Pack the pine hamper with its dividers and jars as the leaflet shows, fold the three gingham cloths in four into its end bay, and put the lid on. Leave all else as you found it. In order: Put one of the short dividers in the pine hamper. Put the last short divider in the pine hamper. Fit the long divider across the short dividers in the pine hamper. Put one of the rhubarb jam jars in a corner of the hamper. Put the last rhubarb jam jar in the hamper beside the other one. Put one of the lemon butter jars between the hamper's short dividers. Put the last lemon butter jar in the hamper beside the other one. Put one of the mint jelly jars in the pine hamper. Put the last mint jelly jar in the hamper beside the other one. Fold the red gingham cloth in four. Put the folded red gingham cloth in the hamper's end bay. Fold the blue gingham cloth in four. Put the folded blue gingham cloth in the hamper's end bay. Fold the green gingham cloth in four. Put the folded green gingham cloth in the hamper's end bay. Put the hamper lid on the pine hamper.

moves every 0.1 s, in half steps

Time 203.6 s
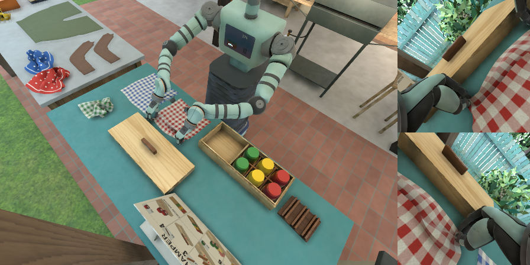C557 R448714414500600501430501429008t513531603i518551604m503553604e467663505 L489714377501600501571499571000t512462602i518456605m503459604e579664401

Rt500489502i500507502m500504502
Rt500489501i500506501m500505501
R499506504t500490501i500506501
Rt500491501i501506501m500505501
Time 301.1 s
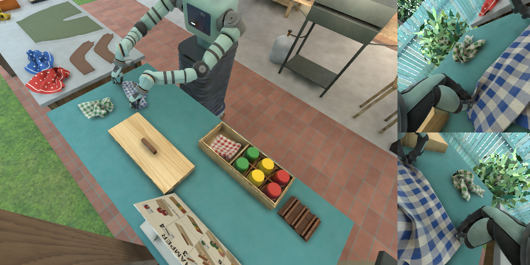C557 R388710477507599508432510427000t513535602i517547604m503548604e413669564 L420713432500600500584501554000t512467605i518456606m503457606e512665463

Lt501495498i500505498m500503498
Lt501490496i499508497m501505497
Lt502485495i498511496m501506497
Lt502485495
R502494500 L504500499
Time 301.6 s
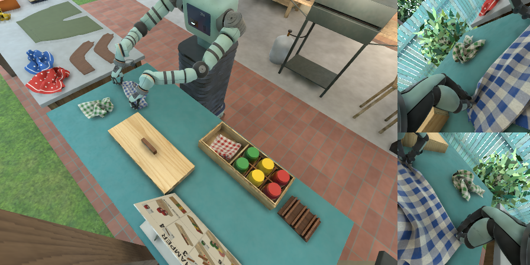C557 R388710477507599508432510427000t513535602i517547604m503548604e413669564 L420714433500600500584500554000t512467605i517457606m504458606e512665463

R502490500498502500500 L506496499500498500500
R504486499496504503500 L508486499500496500500
R506482499497504505500 L510478501500494500500
R508476497496504503500 L512470500500492500500
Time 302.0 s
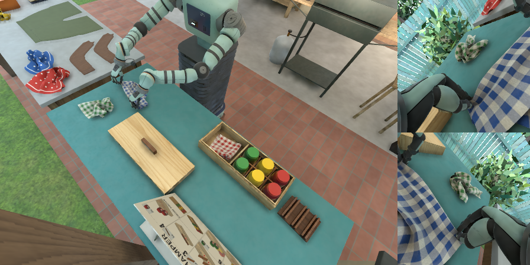C557 R389707476505600505430507429000t513535602i517547604m503548604e413669565 L422711432500600500582500557000t512467605i517457606m504459606e513666463

R508472497496504503500 L514464500500492500500
R509468495 L520460499500492500500
R513464490498500502500 L526456498500490500500
R516458486497498505500 L530454498500488500500
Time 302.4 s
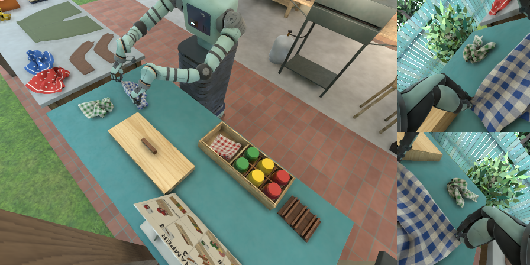C557 R391701474503600503430505429000t513535602i517547604m503548604e413668564 L426702432499600500578500563000t512467605i517457606m504459606e517667460

R516456486 L530452498500488500500
R516454486498498502500 L530452498500488498500
R516454486496496503500 L530454498500488498500
R516456486496496503500 L528454498500490500500
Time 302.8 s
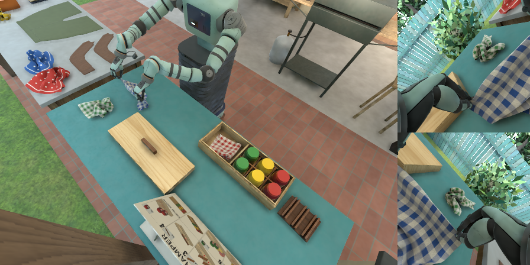C557 R394691471501600501431501428000t513535602i517547604m503548604e412666560 L432693431500600500572501570000t512467605i517457606m504459606e521667458

R516458486498498502500 L526456498500490500500
R513466490498498502500 L520464499500492500500
R509476495 L514476500500494498500
R506486497 L508486501
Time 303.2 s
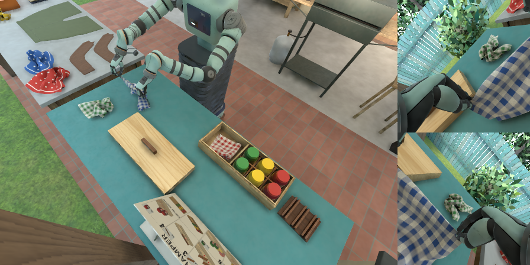C557 R396685468500600500432500427000t513535602i517547604m503548604e413663558 L436686431500600500568500573000t512467605i517457606m504459606e522667457

R502494500
hold
hold
hold
R503488504 L503486504500500502500
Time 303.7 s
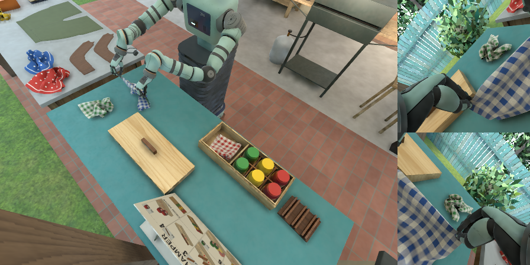C557 R396685468500600500432500427000t513535602i517547604m503548604e413663557 L436686431500600500568500573000t512467605i517457606m504459606e522667457

R503476506498500502500 L505474503
R505458505496500503500 L506458503498500502500e499484490
R507442507496500503500 L507442505496500503500
R507434507497500505500 L509434507497500505500
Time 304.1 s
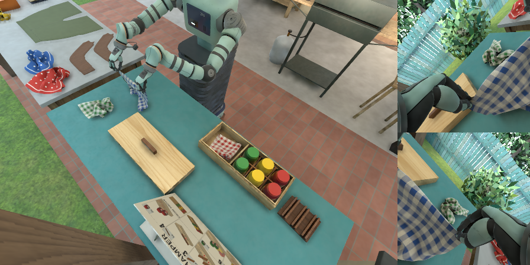C557 R397676469498600497432497427000t513535602i517547604m503548604e411661557 L437676431498600498568503573000t512467605i517457606m504459606e522664455

R507434507497500505500 L509432507497500505500
R507432509497500505500 L509430507497500505500
R505432509497500505500 L509430507496500503500
R505434507496500503500e489468493 L507432507496500503500
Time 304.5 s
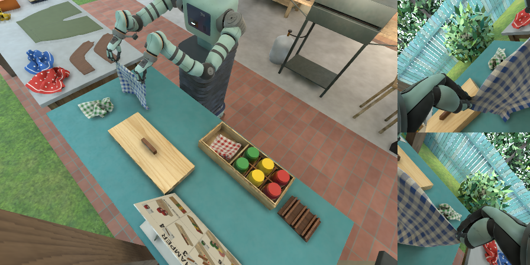C557 R397663471495600495432493427000t513535602i517547604m503548604e410656556 L438663432495600496568507573000t512467605i517457606m504459606e520660454

R507440507496500503500 L507438507496500503500
R505454507 L507452505496500503500
R505470505498500502500 L505468503
R502482502 L504484501
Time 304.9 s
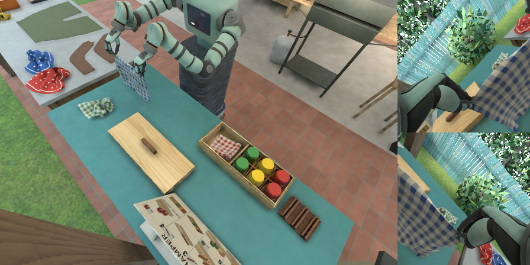C557 R398653472493599492432490427000t513535602i517547604m503548604e408651555 L439653433493600493568510573000t512467605i517457606m504459606e517656453

hold
hold
hold
hold
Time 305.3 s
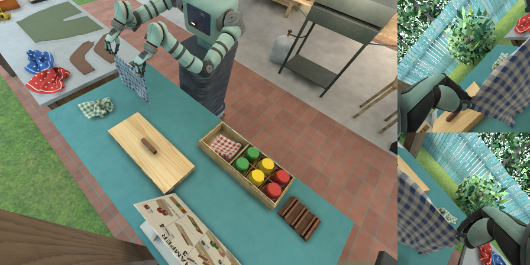C557 R398653471493599493432490427000t513535602i517547604m503548604e408651555 L439653433493600493568509573000t512467605i517457606m504459606e517656453

hold
hold
hold
hold
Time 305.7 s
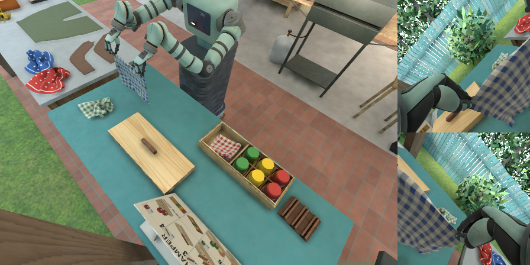C557 R398653471493599493432490427000t513535602i517547604m503548604e408651555 L439653433493600493568509573000t512467605i517457606m504459606e517656453

hold
hold
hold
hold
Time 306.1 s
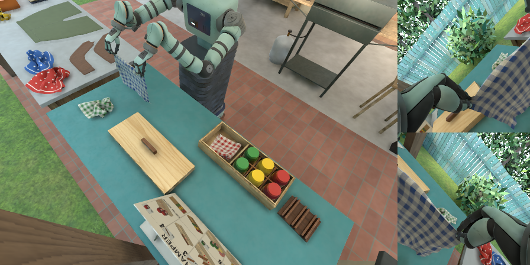C557 R398653471493599493432490427000t513535602i517547604m503548604e408651555 L439653433493600493568509573000t512467605i517457606m504459606e517656453

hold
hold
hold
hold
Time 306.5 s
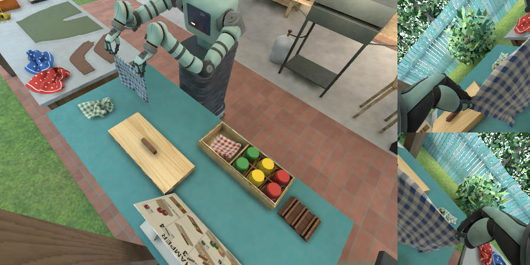C557 R398653471493599493432490427000t513535602i517547604m503548604e408651555 L439653433493600493568509573000t512467605i517457606m504459606e517656453

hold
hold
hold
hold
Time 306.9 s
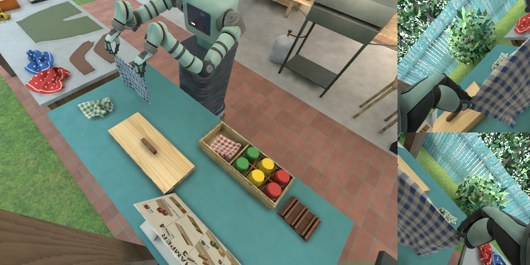C557 R398653471493599493432490427000t513535602i517547604m503548604e408651555 L439653433493600493568509573000t512467605i517457606m504459606e517656453

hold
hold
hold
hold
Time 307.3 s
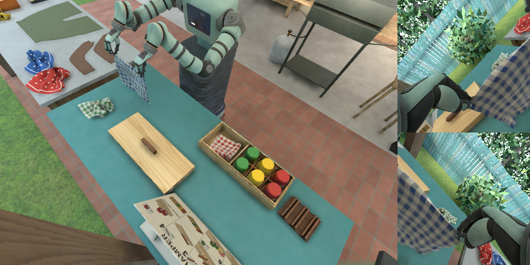C557 R398653471493599493432490427000t513535602i517547604m503548604e408651555 L439653433493600493568509573000t512467605i517457606m504459606e517656453

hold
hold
R505502503 L505502503
R507508507 L505508505
R510518511 L509518509498500500500
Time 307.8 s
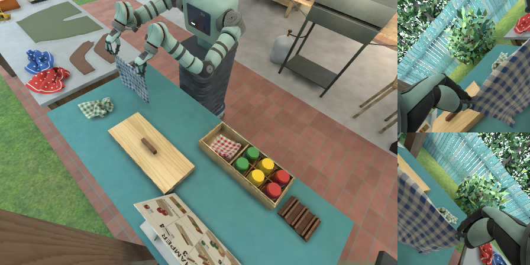C557 R398654472493599493432490427000t513535602i517547604m503548604e408652555 L439654433493600493568509573000t512467605i517457606m504459606e518657453

R512524513 L512524513
R516526516500498500500 L517524518
R521522521 L521522521
R524518527 L526520525
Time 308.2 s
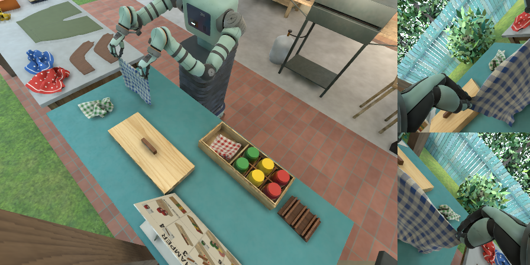C557 R402660475493599492433489427000t513535602i517547604m503548604e408656559 L442660437493599492568510573000t512467605i517457606m504459606e521663455

R526516531 L528516528
R528514530 L531514532500498500500
R528514530 L531514532
R528518530 L528518530500500500500
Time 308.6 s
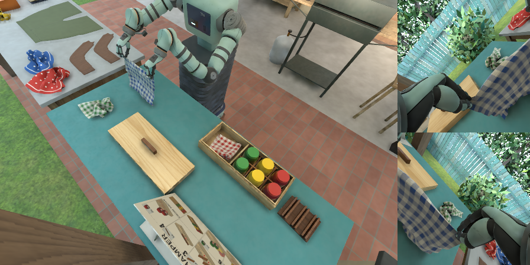C557 R407664482493599492433489427000t513535602i517547604m503548604e408661564 L448664443493599492567511573000t512467605i517457606m504459606e525669457

R530520530 L528520530e521522505
R530522530 L530522530
R528522530 L528522528
R528522530 L528524528
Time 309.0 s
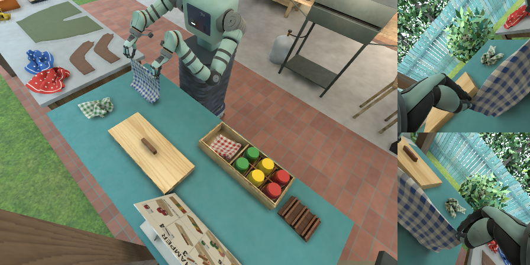C557 R413670488493599492433489427000t513535602i517547604m503548604e409666569 L454669449492599492567511573000t512467605i517457606m504459606e530675459

R528524530 L528524530
R528526530 L528524530
R528526528 L528526528
R526528527 L528530526
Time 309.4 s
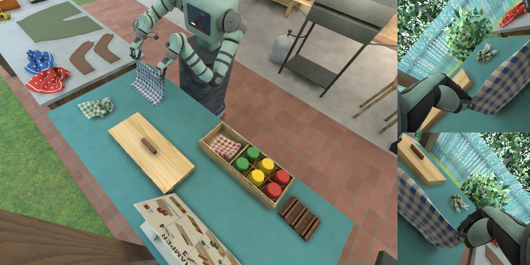C557 R419676494493599492433489427000t513535602i517547604m503548604e410671574 L460676456492599492567511573000t512467605i517457606m504459606e535682463

R526530527 L526530527
R526532527 L524530527
R524530525 L524530525
R524530525 L523530523
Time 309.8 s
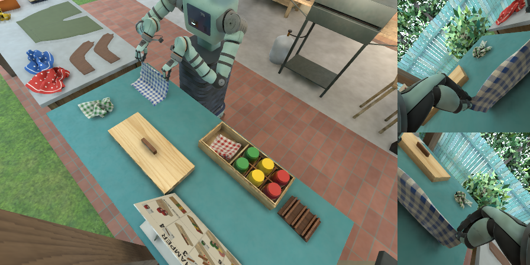C557 R424682499493599492433489427000t513535602i517547604m503548604e413676580 L465682461492599492567511573000t512467605i517457606m504459606e542687466

R521528523 L523528523
R517520518 L519520518
R512510511 L512512511
R505504505
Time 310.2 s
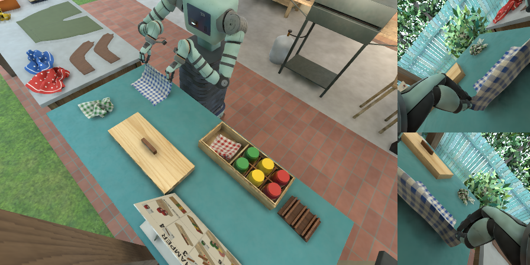C557 R428688504493599492433490427000t513535602i517547604m503548604e415679584 L469688465492599492567511573000t512467605i517457606m504459606e547689468

L502500502
hold
hold
hold
hold
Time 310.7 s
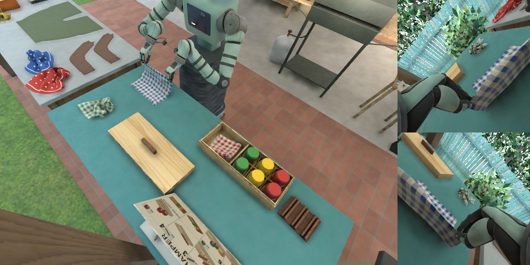C557 R428689504493599492433490426000t513535602i517547604m503548604e415679584 L469689465493599492567511573000t512467605i517457606m504459606e547689468

R500498498502500500500 L498498498502500498500
R495502495504500497500 L493500493
R488504487503502495500 L488504487503500495500e494486485
R483506482505502495500 L483508482507500495500e490484483
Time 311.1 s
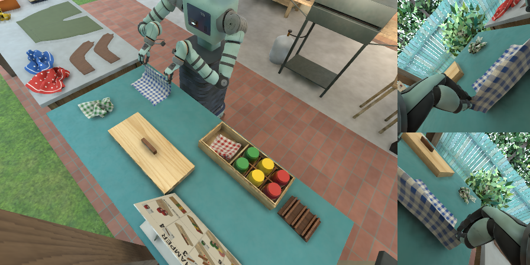C557 R426690502495600495432493427000t513535602i517547604m503548604e415678583 L467690463496600495567507573000t512467605i517457606m504459606e546688467

R481508480507500493500 L481508480507500495500
R479510481507500493500 L479510479507500493500
R479510481505500495500 L479510479505500493500
R481514482505500495500 L481512480505500495500
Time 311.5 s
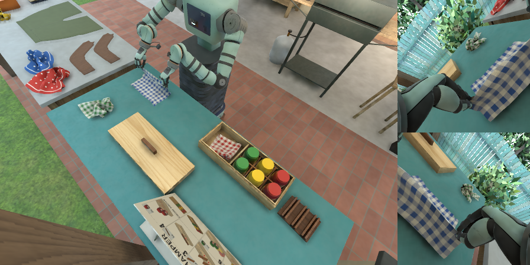C557 R421693497500600501432501427000t513535602i517547604m503548604e414676580 L462693458501600500568499574000t512467605i517457606m504459606e542685465

R484516484505500495500 L481514482505500495500
R484516484503500495500 L481516482505502495500
R482516484503500495500 L482518484506500497500
R482516484505500495500 L484518484504500497500
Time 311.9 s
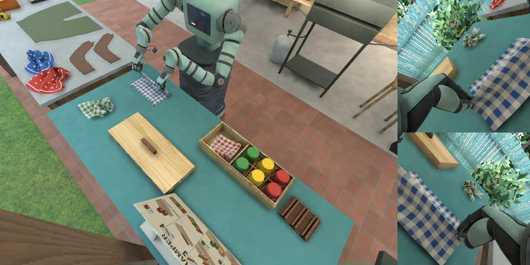C557 R417697493504600505432507427000t513535602i517547604m503548604e413676578 L457697455504600505568494573000t512467605i517457606m504459606e539683463

R484518486505500495500 L484518484503500495500
R488520485503500495500 L486518484505500495500
R488520485504500497500 L486518484506500497500
R488520487504500497500 L488520485504500497500
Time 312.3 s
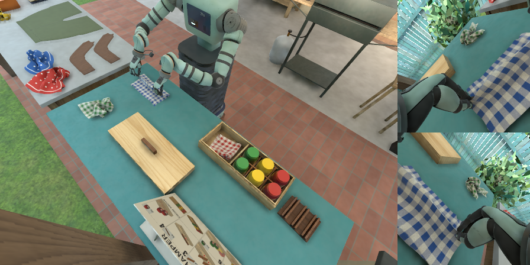C557 R414703490508599509433512427000t513535602i517547604m503548604e414675575 L454702451508599509567488573000t512467605i517457606m504459606e537682462

R488520487503500495500 L488520487503500495500
R488520487503500495500 L488520487503500495500
R490518489503500495500 L490520487504500497500
R493518491504500497500 L492520489504500497500
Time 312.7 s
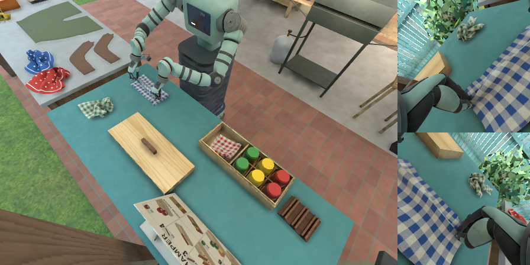C557 R412708487511599512433517428000t513535602i517547604m503548604e415675572 L451708448511599512567484573000t512467605i517457606m504459606e535680462

R493518493504500497500 L493518491504500497500
R493516495504500497500 L493516493504500497500
R495510497502500498500 L495510495504500497500
R498506498502500498500 L497504496502500498500
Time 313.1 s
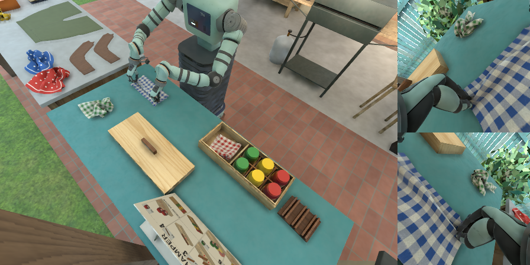C557 R410711486513598515433520428000t513535602i517547604m503548604e415675570 L450711446513598515566480572000t512467605i517457606m504459606e533680462

L500500500
hold
R502496500
hold
Li500510496
Rt500499500i500501500m500503500 Lt502493497i501503499m500498499
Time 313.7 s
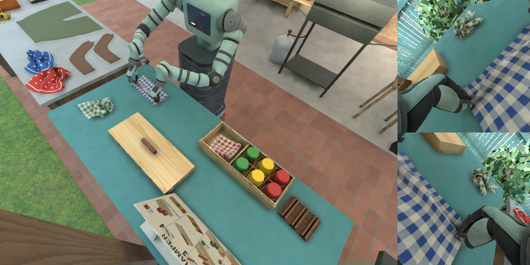C557 R410712486514598515434520428000t513535602i517547604m503548604e415675570 L450711446514598515566480572000t512467605i517457606m504459606e532679462

R500496500t499487502i500511501m500511501 L500496498t501508500i501488501m500484501
R498494498t499479502i500518501m500516501 Lt500518499i500478500m500475501
R497494496t499480502m500514501 L498494498t500520500i499479500m500481500
R497494496 L497494496t500514500i500486499m500489499
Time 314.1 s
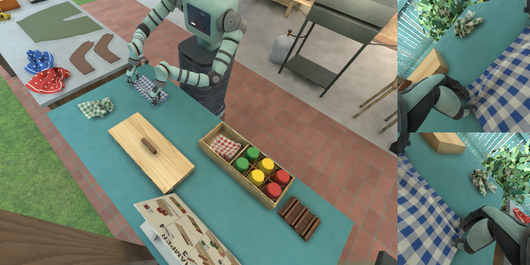C557 R409711485514598515434520428031t512519604i517562605m503562605e415675569 L449711445514598515566480572029t513481605i518440606m503438607e532679462

R497494496498500500500 L497494496
R498494498 L497494496m500498499
R498494498 L498494498
R498490498 L498490498498500502500
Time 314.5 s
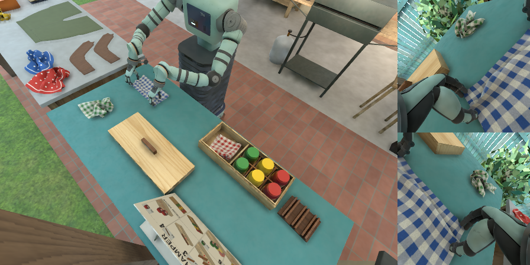C557 R409711484514598514434520428040t512513605i517565605m503565605e415674569 L448711444514598515566480572040t513487605i518435606m503434605e531678462

R498486498498500502500t501498500i500502500m500502500 L498484498t500501500i500498500m500499500
R500476498495500505500t501497500i500504500m500503500 L500474498497500505500t500503500i500497500m500497500
R502464500493500507500 L502464500495500507500
R502458502493500507500 L502460502493500507500
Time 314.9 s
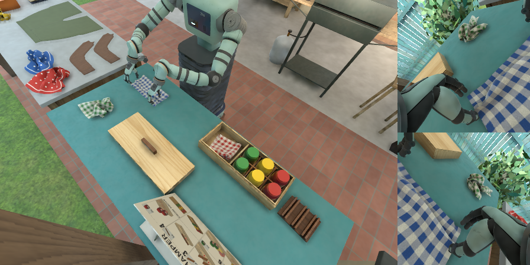C557 R408706483511599511433515427045t513511605i517568605m503568605e414673569 L448706444511599512567484572044t512489605i518432606m503432605e531678461

R500460502495500505500t500499500 L502460502493500505500
R500466502495500505500 L500468502495500505500
R502474500497500505500 L500478502496500503500
R502486500498500502500 L502486502498500502500
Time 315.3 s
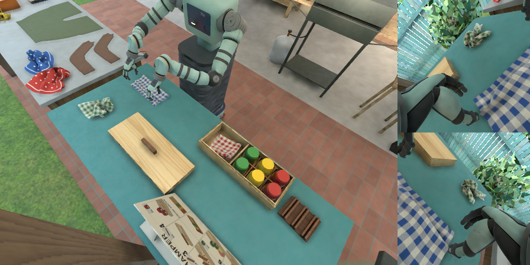C557 R408699483507599507433510427046t513510605i517569605m503568605e413672569 L447700444507599508567489573046t512490605i518432606m503431605e531677460

hold
hold
hold
R505502503498498502500t500506500i500494500m500494500 L503502504498500500500t500494500i500506500m500505500
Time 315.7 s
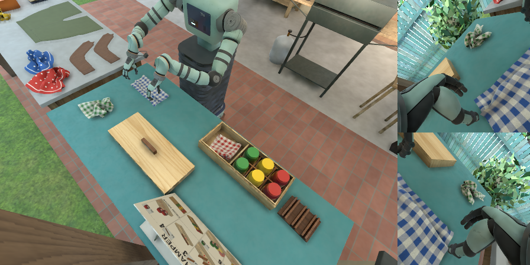C557 R408699483506600507433509427046t513510605i517569605m503568605e413672569 L448699444507600507568490573045t512490605i518432606m503432605e532677460

R509508505496496503500t500511500i500489500m500489500 L503510510496500503500t500488500i500511500m500511500
R513518508495494505500t500512500i500488500m500488500 L506518515495500505500t500488500i500512500m500512500
R515526510493494507500t500503500i500499500m500499500 L508524517493500507500t500496499i499502499m500501500
R515526510493492507500t500507498i500496499m500498499 L508526517493500507500t501492498i499505498m500502499
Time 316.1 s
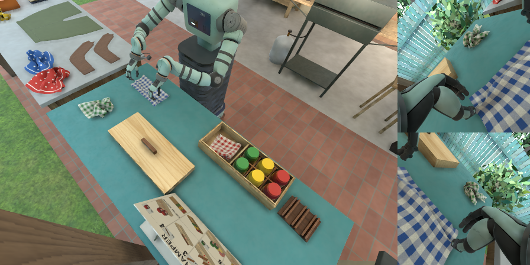C557 R410703484503600503435504424025t513520605i517558605m503558606e414675573 L448703446504600504568495573024t513479605i518443605m503442605e535680461

R515524510493492505500t500503500i500497500m500498500 L508524515493500507500t500500499i500501500m500501500e519510504
R509522507t500503500i500497500m500497500 L505522509t500497500i500504500m500503500
R505516503498498502500t500505499i500496499m500497499 L503518506498500502500t500494499i500505499m500503499
R502514502t500499500i500501500m500499500 L503516504t501490498i500507498m500504499
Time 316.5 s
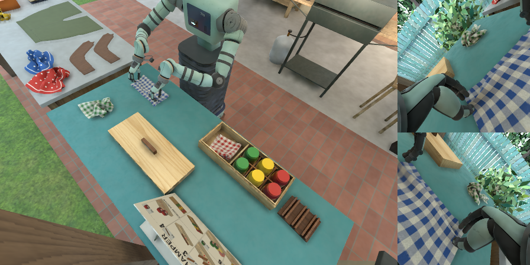C557 R412709485500600500438500421017t513525604i517555604m503556605e415677577 L449709448500600500568500574016t513474603i517447604m503444604e538682463

R502514502t500503499i500498500m500498500 L502514502t500503501i500498501m500500501
R502514502t500498501i500501501m500500501 L502512500t500501501i500499501m500500501
R502512502t500502500i500499500m500499500 L502512502t499506502i500496502
R502508500t500498501i500500501m500501500 L502508502
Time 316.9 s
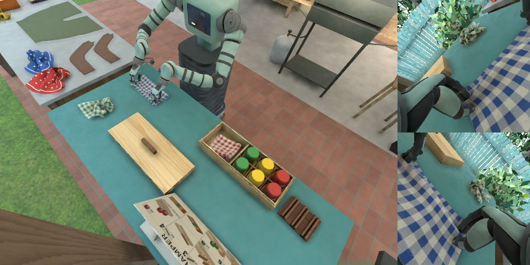C557 R412713485500600500438500421017t513525604i517555605m503555605e416679577 L449713448500600500568500574018t513475604i518446605m503444605e539683463

R500504500 L500504502
R500500502 Lt500501500
hold
Ri500500499
Li500500499
Rt500504500i500495500m500497500 Lt500497500i500505499m500503500
